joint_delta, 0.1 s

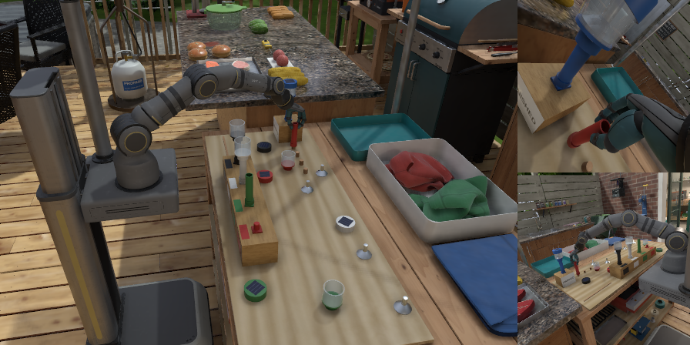R joints -18 56 13 58 -29 32 28, 643 264 116, 0 0 -100, 97 25 0, 15, tips 12 25 104, 20 52 106, 5 53 105. Torso joints 532. Base. Camera 220 -1162 872, 16 82 -55, 98 -19 0

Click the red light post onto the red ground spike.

R537416523560520524468485t502515495i499491498m500494498 B500500500
